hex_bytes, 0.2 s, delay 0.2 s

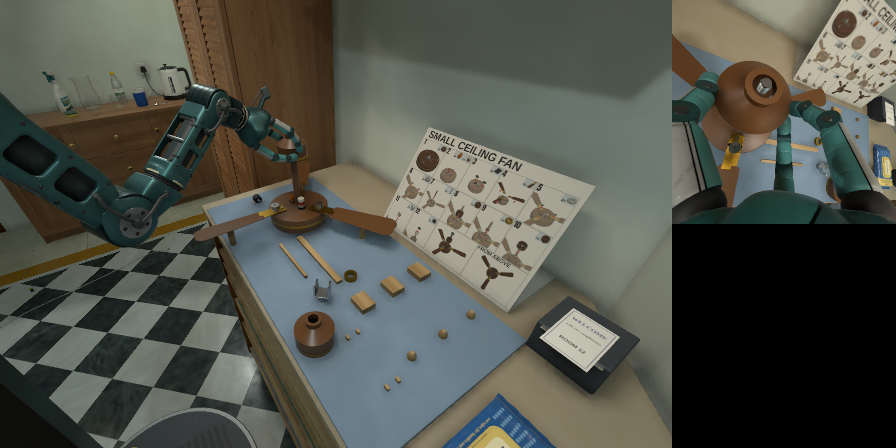R -116 318 772, 71 65 27, 39 -4 -92, 56, tips 0 -84 151, 11 6 155, -11 6 155. Base. Camera 566, -1 58 81, 100 2 0

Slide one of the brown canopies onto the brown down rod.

7497F489F800800800B84800800800800800800800800800800800800
